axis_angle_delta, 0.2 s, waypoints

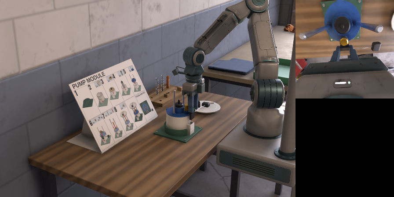R 337 96 129, -2 -1 -100, 1 -100 1, 29. Base. Camera -380 1515 808, 51 -77 -37, -83 -55 -1

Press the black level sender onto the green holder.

position: 0.0 0.0 -1.2; rotation: 0.46 -0.89 0.02 0.3; gripper: 0.0
base: 0.0 0.0 0.0
